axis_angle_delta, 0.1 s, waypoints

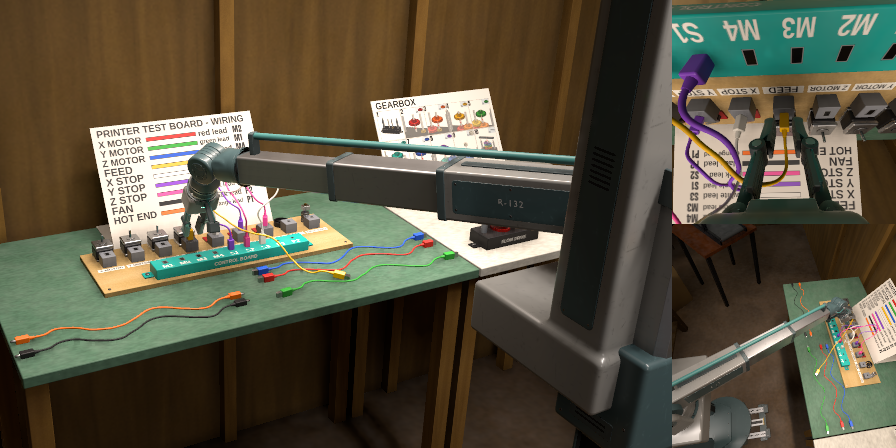R 938 407 876, 50 0 -87, 0 100 -1, 21. Base. Camera -798 1046 1691, 79 -47 -40, -49 -87 4

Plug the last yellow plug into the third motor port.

position: -5.2 0.2 7.1; rotation: 0.26 -0.16 -0.95 0.9; gripper: 2.0
base: 0.0 0.0 0.0
